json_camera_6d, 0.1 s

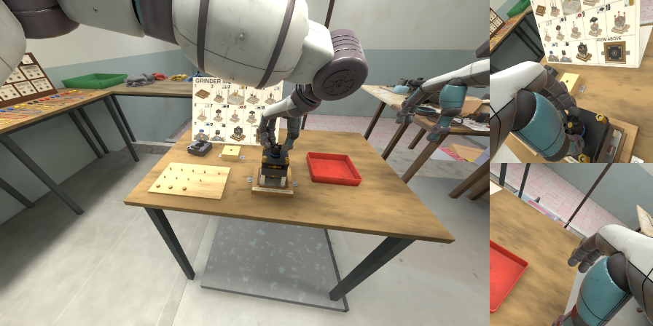R 489 -105 459, 0 80 61, 13 -60 79, 90, tips 22 3 153, 34 113 155, 9 113 154. L 97 -50 496, 1 79 61, 66 45 -60, 29, tips 21 -33 153, 33 -82 155, 9 -83 154. Base. Head 4 38. Camera 418, 0 -79 -61
{"right": {"position": [0.489, -0.105, 0.459], "rotation": [-0.992, -0.076, 0.102, 0.127, -0.602, 0.788], "gripper": 0.090, "thumb": [0.022, 0.003, 0.153], "index": [0.034, 0.113, 0.155], "middle": [0.009, 0.113, 0.154]}, "left": {"position": [0.097, -0.050, 0.496], "rotation": [0.749, -0.414, 0.517, 0.662, 0.451, -0.598], "gripper": 0.029, "thumb": [0.021, -0.033, 0.153], "index": [0.033, -0.082, 0.155], "middle": [0.009, -0.083, 0.154]}, "base": [0.000, 0.000, 0.000], "head": [0.075, 0.661]}

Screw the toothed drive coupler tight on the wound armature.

{"right": {"position": [0.487, -0.105, 0.457], "rotation": [-0.992, -0.075, 0.102, 0.126, -0.603, 0.788], "gripper": 0.090, "thumb": [0.022, 0.003, 0.153], "index": [0.034, 0.114, 0.155], "middle": [0.009, 0.113, 0.154]}, "left": {"position": [0.096, -0.050, 0.494], "rotation": [0.743, -0.413, 0.526, 0.669, 0.452, -0.590], "gripper": 0.028, "thumb": [0.021, -0.031, 0.153], "index": [0.033, -0.080, 0.155], "middle": [0.009, -0.079, 0.154]}, "base": [0.000, 0.000, 0.000], "head": [0.074, 0.661]}
